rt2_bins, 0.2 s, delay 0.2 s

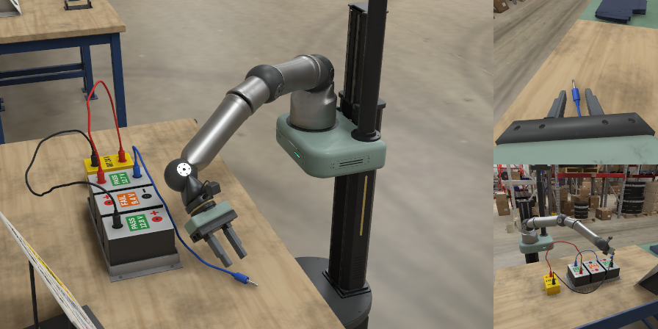R 514 609 906, -33 69 -64, 90 44 0, 36. Base. Camera 939 1844 1824, -31 -83 -46, -94 34 0

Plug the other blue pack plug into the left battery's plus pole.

0 126 132 121 128 128 128 178 128 128 128
